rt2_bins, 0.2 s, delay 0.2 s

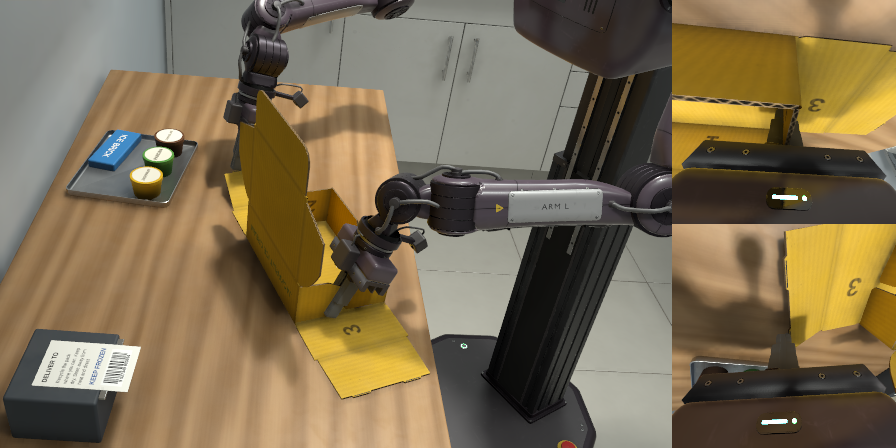R 532 -331 49, 31 13 -94, 14 97 18, 0. L 565 61 18, 44 -6 -90, 15 99 0, 2. Base. Camera 1077 736 784, -48 -65 -58, -84 54 10

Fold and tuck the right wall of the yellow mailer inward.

0 130 139 134 149 122 127 255 128 128 128 128 128 128 255 128 128 128
